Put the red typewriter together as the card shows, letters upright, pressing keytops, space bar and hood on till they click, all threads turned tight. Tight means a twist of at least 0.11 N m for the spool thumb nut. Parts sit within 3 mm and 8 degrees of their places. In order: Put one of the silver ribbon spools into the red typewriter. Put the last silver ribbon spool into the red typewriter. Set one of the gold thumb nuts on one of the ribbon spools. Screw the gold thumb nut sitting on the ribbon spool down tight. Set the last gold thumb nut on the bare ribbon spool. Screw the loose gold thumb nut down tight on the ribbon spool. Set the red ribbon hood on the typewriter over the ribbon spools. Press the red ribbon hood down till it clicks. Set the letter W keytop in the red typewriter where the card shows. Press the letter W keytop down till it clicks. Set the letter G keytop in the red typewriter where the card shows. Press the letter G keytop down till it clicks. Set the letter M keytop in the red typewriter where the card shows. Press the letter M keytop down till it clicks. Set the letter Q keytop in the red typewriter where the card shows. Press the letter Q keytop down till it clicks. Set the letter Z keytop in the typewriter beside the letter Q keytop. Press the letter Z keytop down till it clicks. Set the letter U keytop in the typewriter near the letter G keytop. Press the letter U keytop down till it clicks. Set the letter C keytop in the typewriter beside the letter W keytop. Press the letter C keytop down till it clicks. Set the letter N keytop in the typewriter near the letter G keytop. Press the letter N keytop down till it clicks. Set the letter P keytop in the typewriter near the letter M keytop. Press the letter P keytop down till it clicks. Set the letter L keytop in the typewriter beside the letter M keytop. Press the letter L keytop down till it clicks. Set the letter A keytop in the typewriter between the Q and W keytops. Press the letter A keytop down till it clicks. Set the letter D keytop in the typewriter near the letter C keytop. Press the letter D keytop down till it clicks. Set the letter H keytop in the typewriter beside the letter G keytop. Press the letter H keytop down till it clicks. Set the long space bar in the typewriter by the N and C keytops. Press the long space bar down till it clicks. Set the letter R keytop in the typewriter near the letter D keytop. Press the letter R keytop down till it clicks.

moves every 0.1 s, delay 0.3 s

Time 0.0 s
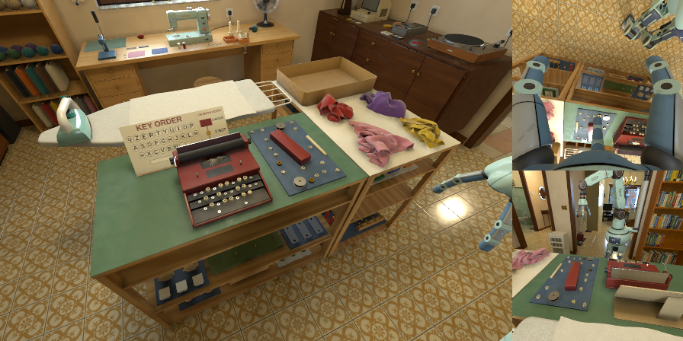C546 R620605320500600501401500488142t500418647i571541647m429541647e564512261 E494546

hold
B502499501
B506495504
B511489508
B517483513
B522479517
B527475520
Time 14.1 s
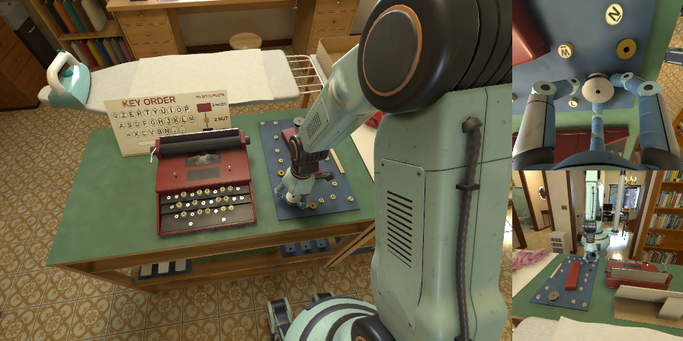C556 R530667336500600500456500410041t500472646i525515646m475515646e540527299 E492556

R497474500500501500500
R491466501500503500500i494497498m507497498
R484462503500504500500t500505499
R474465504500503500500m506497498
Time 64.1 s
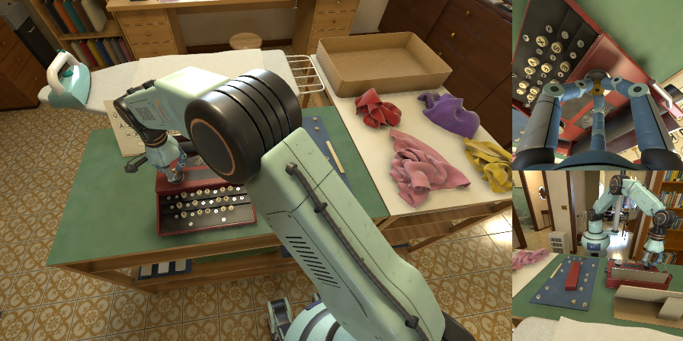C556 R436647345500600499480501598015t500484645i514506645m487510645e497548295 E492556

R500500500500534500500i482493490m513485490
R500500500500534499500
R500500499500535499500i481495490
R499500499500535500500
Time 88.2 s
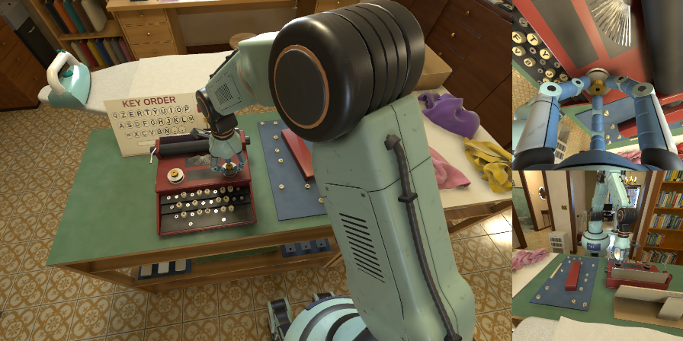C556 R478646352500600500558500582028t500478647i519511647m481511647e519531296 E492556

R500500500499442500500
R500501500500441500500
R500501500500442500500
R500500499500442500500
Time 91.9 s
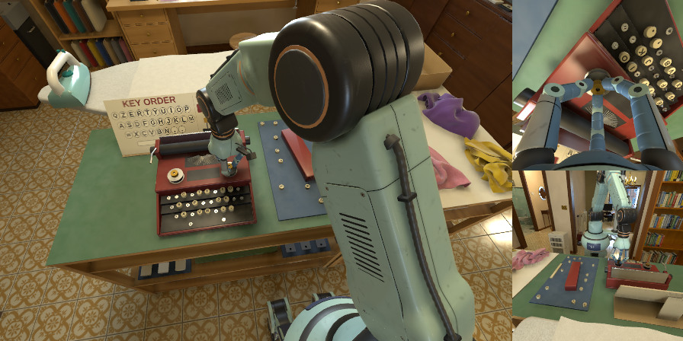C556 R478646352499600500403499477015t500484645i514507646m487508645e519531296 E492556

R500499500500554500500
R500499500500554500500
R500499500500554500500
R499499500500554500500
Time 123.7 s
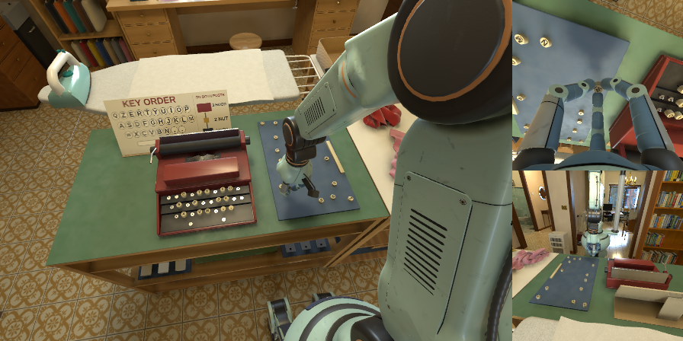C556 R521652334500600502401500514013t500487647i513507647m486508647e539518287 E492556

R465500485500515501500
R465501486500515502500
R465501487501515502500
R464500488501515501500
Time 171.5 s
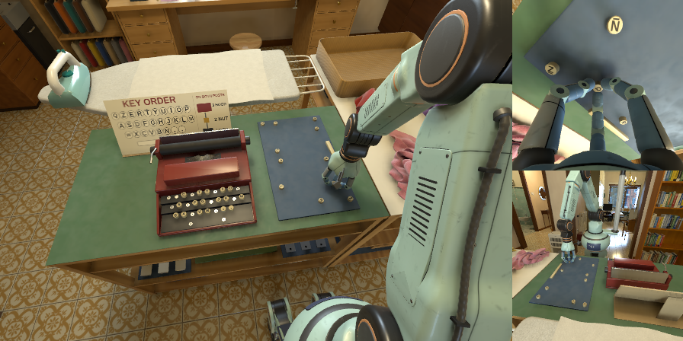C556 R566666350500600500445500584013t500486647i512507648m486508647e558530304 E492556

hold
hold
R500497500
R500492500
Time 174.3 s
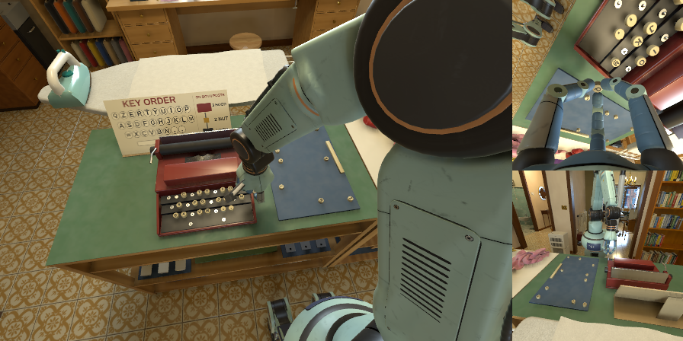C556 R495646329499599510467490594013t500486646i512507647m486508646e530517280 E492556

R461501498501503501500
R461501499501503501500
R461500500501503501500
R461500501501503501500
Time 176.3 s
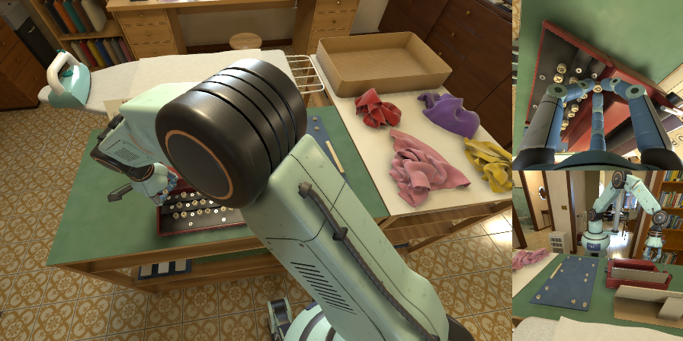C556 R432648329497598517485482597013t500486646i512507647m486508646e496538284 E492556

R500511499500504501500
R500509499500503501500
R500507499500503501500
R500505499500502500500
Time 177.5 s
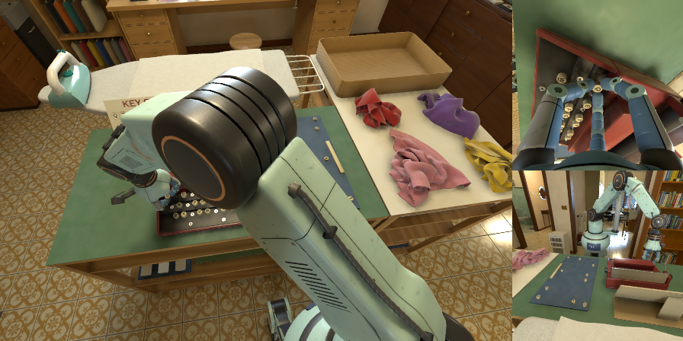C556 R432654329498598517493482598013t500486647i512506647m486508647e494540284 E492556

R500495500500497500500m501500500
R501495500500496499500m501499500
R501496500500496499500t500499500i502501500
R500498500500497499500i501501500
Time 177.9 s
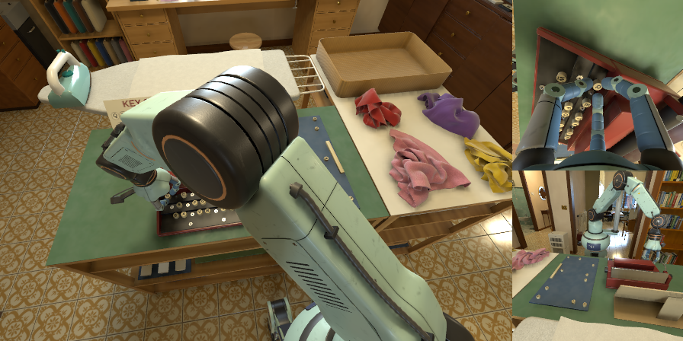C556 R432653329497598517491482598019t500483647i514508647m484510647e494540284 E492556

R500499500500497499500
hold
hold
hold
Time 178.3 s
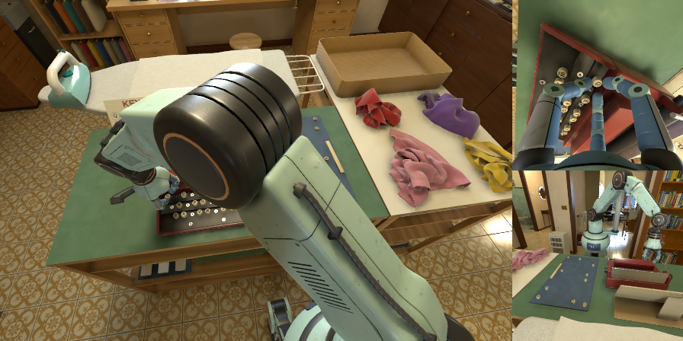C556 R432652329498598517485482597019t500482647i515509647m485509647e495539284 E492556

R500501500499497500500t500505500i495497500m504498500
R500502501499495500500
R500502501498495500500t500505500m504498500
R500501500498494500500t500508496i490494494m510494495
R500501501499494500500t500501500i498499499m501499500
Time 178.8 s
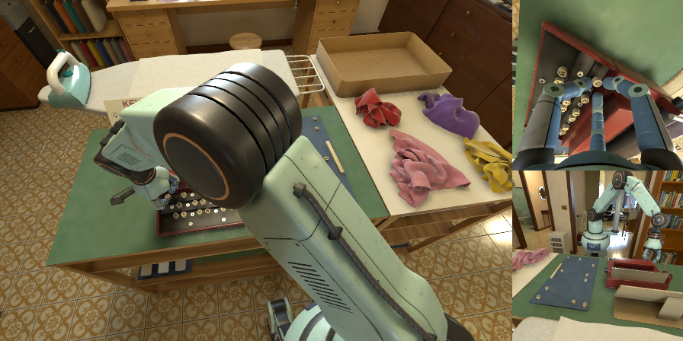C556 R432652329497599517482483597015t500484647i514508647m486508647e495539284 E492556

R500502501499495500500i501501501
R500503500499497500500m497502502
R501503500
R501502500
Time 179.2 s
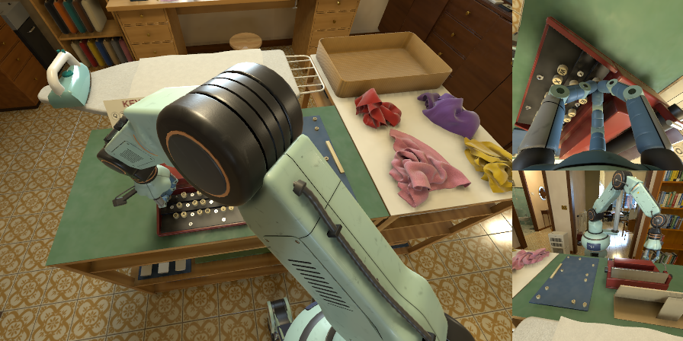C556 R432652329496599514474485595003t500490645i508504645m492505645e495540285 E492556

R500502500
hold
hold
R500501500500505500500i501500500
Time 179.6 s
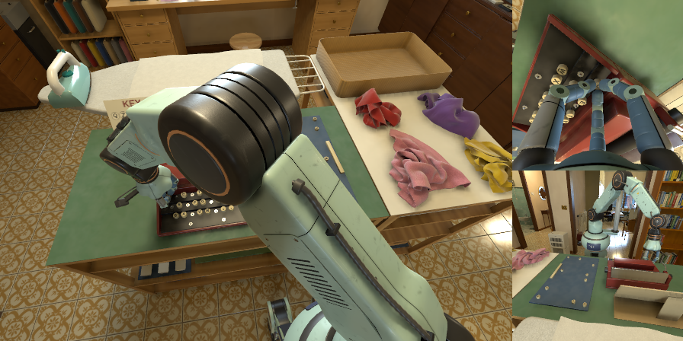C556 R432653329496599514472486595007t500488646i510506647m490506646e495540286 E492556

R500501500500510500500
R500501500500511500500
R500501500500511500500i501501500
R500501500500512500500
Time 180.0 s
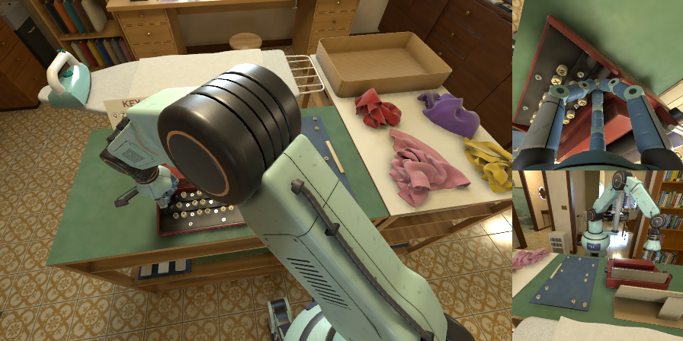C556 R432653329496599514477486596007t500488646i510506647m490506646e495540285 E492556

R500500500500511499500
R500499500500507499500
R499497500500502500500
R500494500500499500500
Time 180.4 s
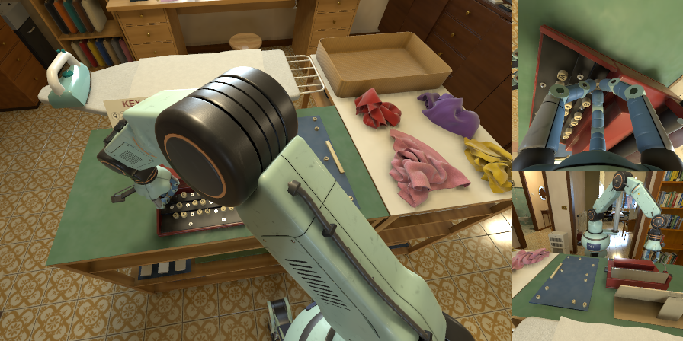C556 R432653329499599514494486599008t500488646i511506646m490506646e494541285 E492556

R500493500500496500500
R500493500500492500500
R500493500500489500500
R500496500500492500500
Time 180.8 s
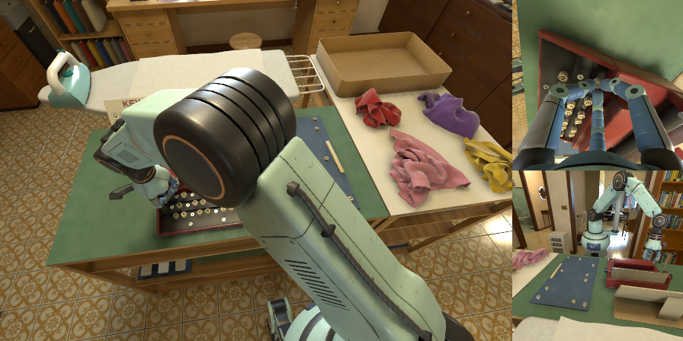C556 R432652329500599514496486599008t500488647i511506646m490506647e494540285 E492556

hold
hold
R500503501500498500500
R500506501500496500500
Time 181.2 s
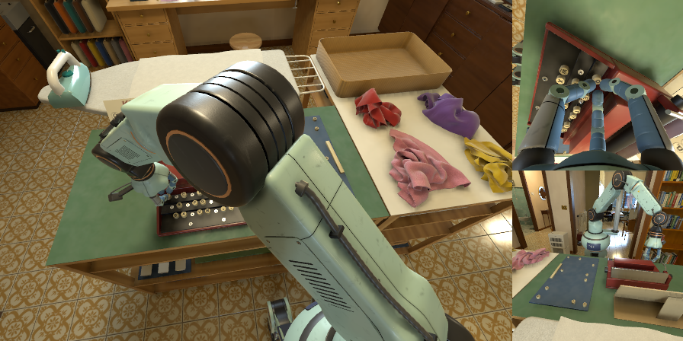C556 R432650329498599514484486598008t500488647i511506646m490506647e495539284 E492556

R500507500500496500500
R500507500500496500500
R500506500
hold
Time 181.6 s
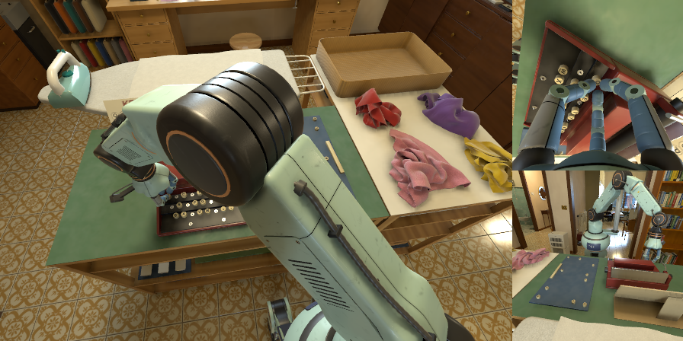C556 R432651329497599514481486597008t500488647i511506646m490506647e495540285 E492556

R501502500
hold
R500501500
hold
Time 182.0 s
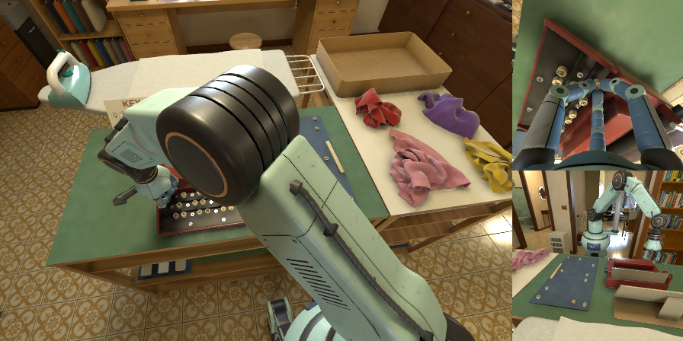C556 R432653329497599514478486597008t500488647i511506646m490506647e495540285 E492556

hold
hold
R500501500500503500500
R500501500500508500500
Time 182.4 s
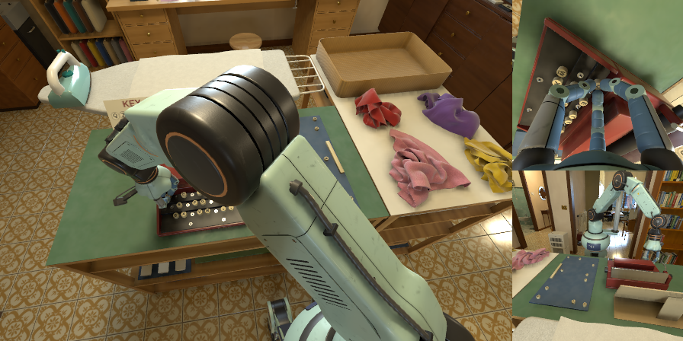C556 R432653329497599514478486597008t500488646i511506646m490506647e494541285 E492556

R500500500500510500500
R500500500500509500500i499499500
R499499500
R499497500
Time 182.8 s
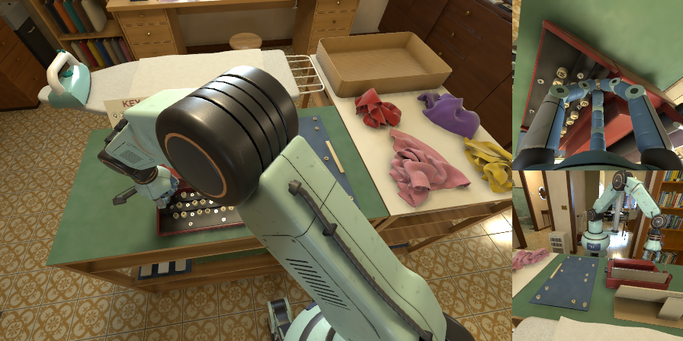C556 R432653329498599514486486598008t500488646i511506646m490506647e494541285 E492556

R500495500
R500493500500498500500
R500492500500496500500
R500493500500494500500
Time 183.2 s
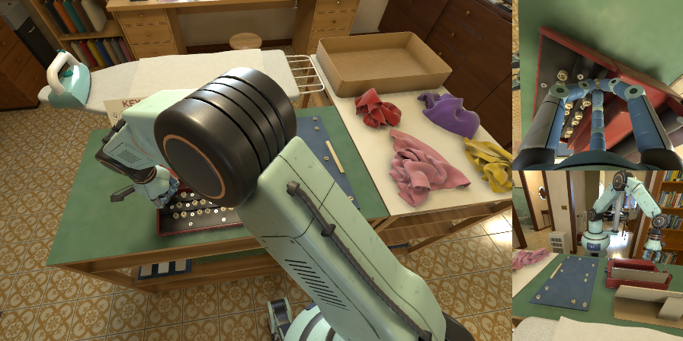C556 R432653329499599514491486599008t500488647i510506646m490506647e494541285 E492556

hold
hold
R500500501
hold
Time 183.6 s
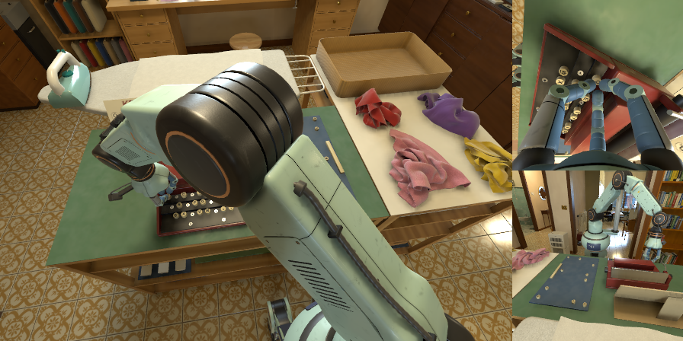C556 R432650329498599514485486598007t500488647i510506646m490506647e495539284 E492556

R500500500500499500500
R500503500500498500500
R500506500500496500500
R500507500500495500500
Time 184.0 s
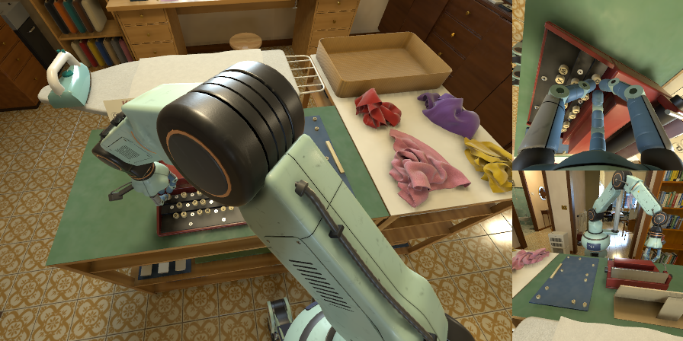C556 R432650329498599514485486598007t500488647i510506646m490506647e495539285 E492556

R500507500500496500500
R500506500
R500504500500499500500
hold
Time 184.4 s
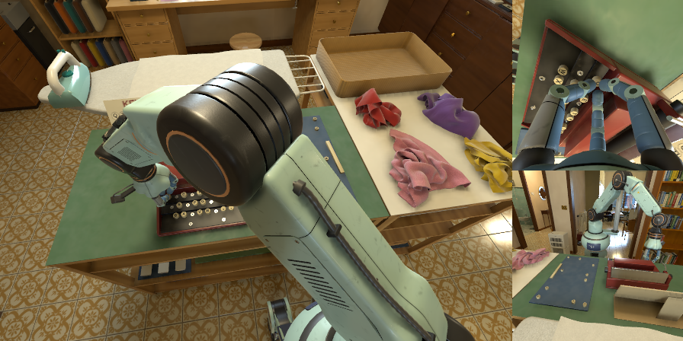C556 R432652329497599514479486597007t500488647i510506646m490506647e495540285 E492556

R501501500
hold
hold
R500501500500503500500i500501500
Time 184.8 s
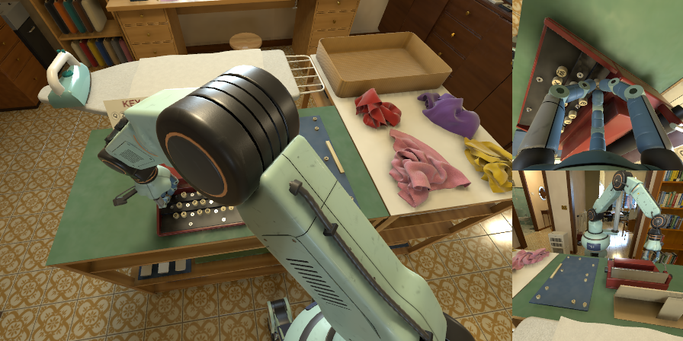C556 R432653329497599514478486596007t500488647i510506646m490506647e495541285 E492556

R500501500500505500500
R500501500500506500500
R500501501500506500500
R500501501500506500500
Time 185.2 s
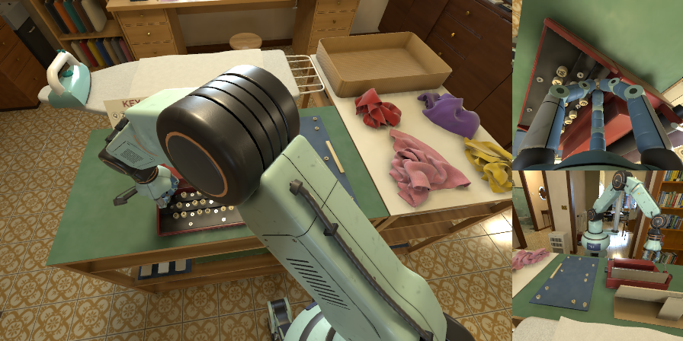C556 R432653329497599514481486597007t500488646i510506646m490506647e494541285 E492556

R500500500500506500500
R499499500500504500500
R499497500
R500494500
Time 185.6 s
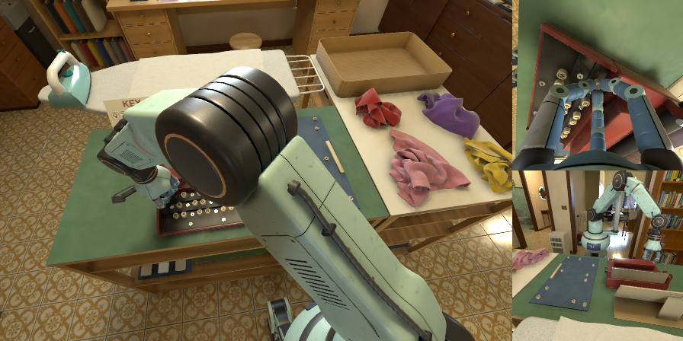C556 R432653329499599514489486598008t500488646i510506646m490506647e494541285 E492556

R500493500500498500500
R500493500500495500500
R500494500500494500500
R500496500500496500500
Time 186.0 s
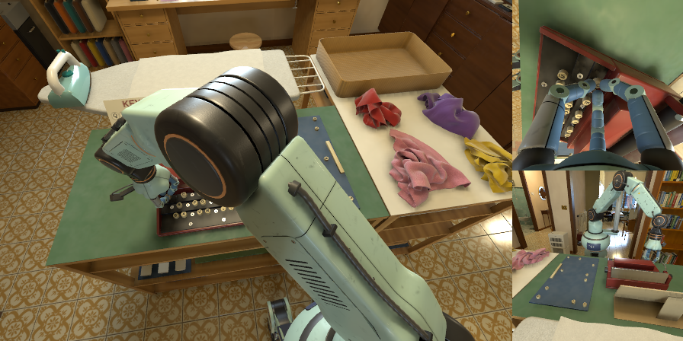C556 R432652329499599514491486599008t500488647i510506646m490506647e495540285 E492556

hold
hold
hold
R500502501504500501500t500505500i496497500m504497500
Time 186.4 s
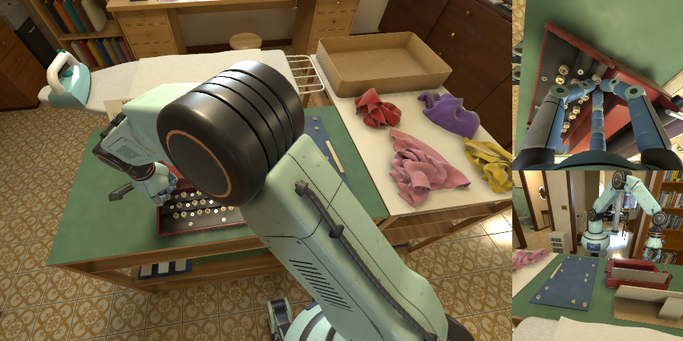C556 R432649329498599514485486598008t500488647i510506646m490506647e495539285 E492556

R500505501508500501500
R500505500510500501500t500505500i496497500m505497500
R499505500510500502500t500505500i496497500m505497500
R499505500506500501500t500504498i496497497m505497497
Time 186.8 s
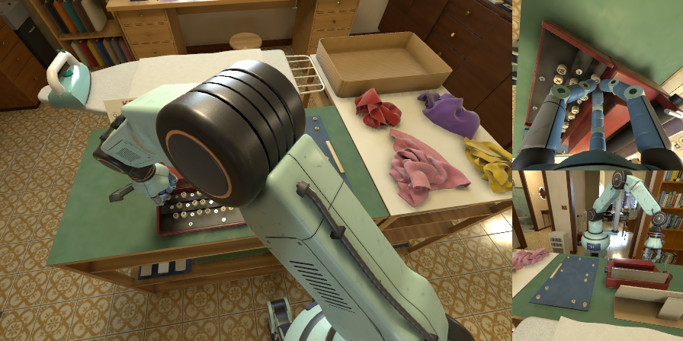C556 R432651330497598519485480597002t500491647i508505647m492505647e495538283 E492556

R500507500t500505497i494496496m506496496
R500509500t500506497i493496496m507496496
R501511500t500507498i492495496m509495496
R500513500500500500500t500509496i487491492m513491492
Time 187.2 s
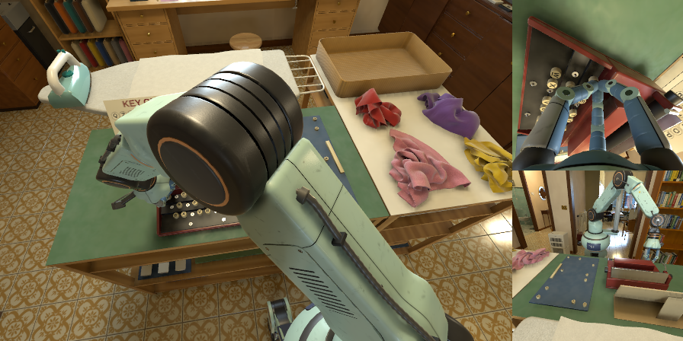C556 R431652330496596529485471595000t500494646i507504647m493504647e494538282 E492556

R500515501i488491493m513491492
Ri487489492m514489491
R500513503t500507497i486489491m515488490
Rt500508497i485488490m516487489
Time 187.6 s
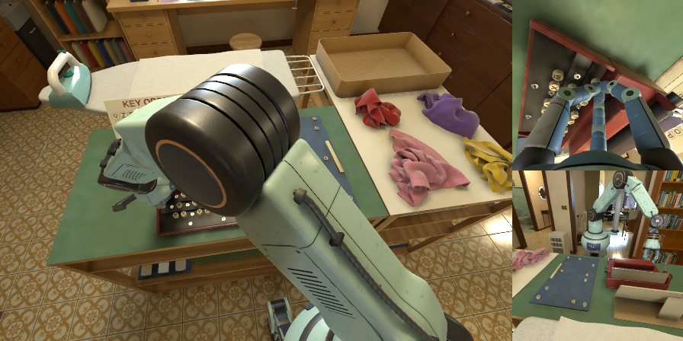C556 R431654329495595529486470594000t500498645i506507647m494507648e493538282 E492556

hold
Rt500507496
R500508504t500501498i491491493m510491492
R502503504499501500500t500490501i502498497m498497496
R514498501498506501500t500483502i510503499m490503498
R530495496498511502500t500483502i511504500m489504500
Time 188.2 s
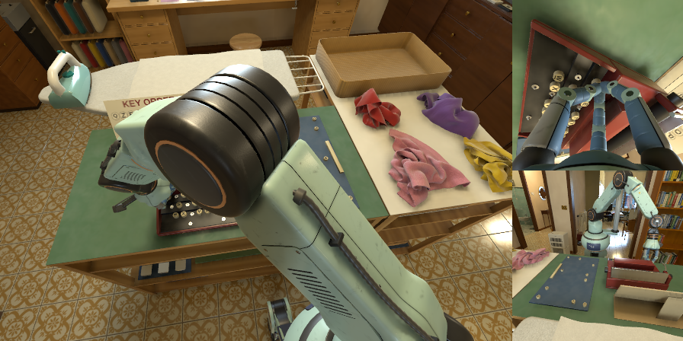C556 R431654329495596529485470594000t500497644i506507647m494507648e494538282 E492556

R545495492497517504500t500485503
R554497491496521506500t500496501m496502501
R559499491495523505500
R560500492495523505500t500502500
